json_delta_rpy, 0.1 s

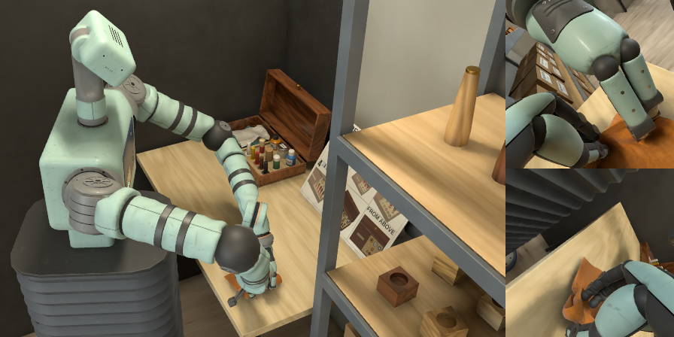R 371 -87 36, 22 12 -97, -39 92 2, 30, tips 13 18 104, 18 60 106, 3 61 105. L 421 -64 28, 0 0 -100, -39 92 0, 0, tips 14 -30 105, 18 -42 105, 5 -41 104. Base. Camera 313 -1149 1218, 5 81 -59, 100 -6 0

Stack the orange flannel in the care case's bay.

{"right": {"position": {"x": -3.4, "y": -3.7, "z": 9.4}, "rotation": {"roll": -0.3, "pitch": 0.2, "yaw": -0.5}, "grip": 0.37}}
